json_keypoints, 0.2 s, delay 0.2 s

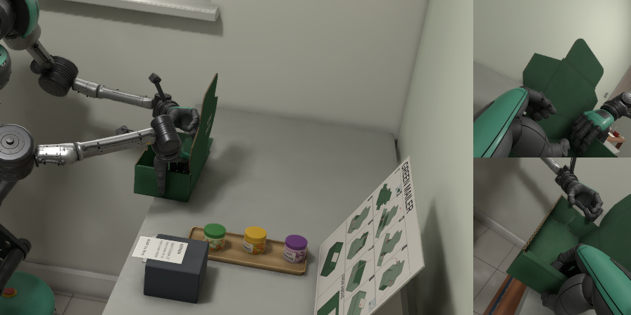R 570 -98 30, 0 1 -100, 4 100 1, 21, tips 16 32 123, 21 67 125, 5 68 125, -12 67 121, -28 65 109. L 567 105 87, -3 -99 -12, -93 7 -35, 45, tips 21 -20 124, 21 -80 125, 4 -80 125, -10 -83 121, -27 -84 109. Base. Camera 841 -1755 975, -6 89 -45, 99 12 11
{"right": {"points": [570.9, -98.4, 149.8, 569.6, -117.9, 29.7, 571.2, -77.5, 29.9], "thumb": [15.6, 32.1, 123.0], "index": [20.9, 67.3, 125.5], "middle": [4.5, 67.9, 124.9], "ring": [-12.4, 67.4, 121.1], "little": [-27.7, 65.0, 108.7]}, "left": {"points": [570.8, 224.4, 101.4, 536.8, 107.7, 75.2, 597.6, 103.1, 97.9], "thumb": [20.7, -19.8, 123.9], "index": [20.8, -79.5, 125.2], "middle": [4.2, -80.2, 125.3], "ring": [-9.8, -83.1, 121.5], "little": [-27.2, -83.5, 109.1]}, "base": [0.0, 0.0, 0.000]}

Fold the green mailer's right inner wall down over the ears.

{"right": {"points": [572.9, -100.9, 149.1, 571.8, -110.5, 29.1, 572.6, -90.5, 29.2], "thumb": [17.5, 54.6, 114.9], "index": [19.9, 46.5, 118.2], "middle": [4.5, 57.2, 121.7], "ring": [-12.4, 64.9, 120.4], "little": [-27.7, 63.0, 108.7]}, "left": {"points": [571.0, 223.4, 93.3, 533.9, 107.0, 66.1, 600.4, 101.8, 89.8], "thumb": [15.0, -13.9, 124.1], "index": [20.7, -79.6, 125.1], "middle": [4.2, -80.3, 125.3], "ring": [-12.4, -81.3, 121.5], "little": [-28.1, -83.1, 109.2]}, "base": [0.0, -0.1, 0.000]}
